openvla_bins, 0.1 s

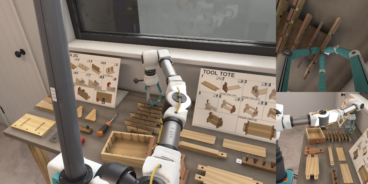R 84 71 1300, 9 83 55, 42 -53 73, 10, tips 0 -12 199, 10 6 200, -10 6 200. Base. Camera 831, -9 -83 -55

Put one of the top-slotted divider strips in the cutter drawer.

128 128 128 128 128 128 1 128 130 128 127 127 128 129 127 128 128 128 128
